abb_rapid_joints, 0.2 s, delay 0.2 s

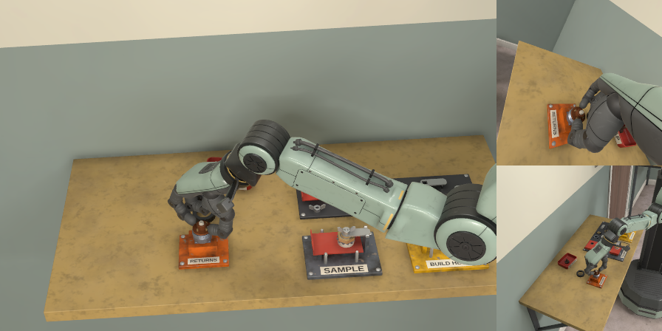R joints 33 23 84 -8 -69 12, 633 -363 53, 2 -2 -100, 72 -70 3, 15, tips 22 32 129, 23 80 131, 8 53 82, -13 50 72. Torso joints 681. Camera 703 738 1094, -11 -77 -63, -98 18 -4
MoveAbsJ [32.7,23.0,83.7,-7.6,-69.0,11.9], vmax, fine, tool0;
g_MoveTo 15.0;
Set_thumb [22.2,31.9,128.6];
Set_index [23.0,79.5,130.6];
Set_middle [8.1,52.6,81.6];
Set_ring [-13.3,50.1,72.3];
Set_torso [681.3];

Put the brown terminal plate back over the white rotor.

MoveAbsJ [32.7,23.0,83.4,-7.6,-68.6,11.9], vmax, fine, tool0;
g_MoveTo 12.5;
Set_thumb [22.2,33.0,128.1];
Set_index [23.1,77.0,129.8];
Set_middle [8.1,52.3,80.8];
Set_ring [-13.3,50.1,71.9];
